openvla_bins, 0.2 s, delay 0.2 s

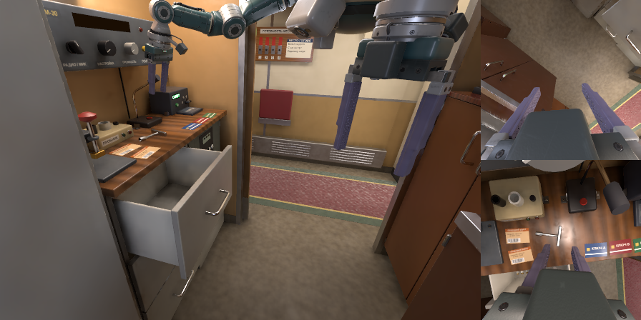R -282 -242 752, -25 81 54, 46 -39 80, 40. L 178 -11 304, -2 90 44, -49 -40 78, 80. Camera 1090, 2 -90 -44

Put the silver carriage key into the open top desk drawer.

128 142 135 128 128 128 127 128 143 135 128 128 128 255
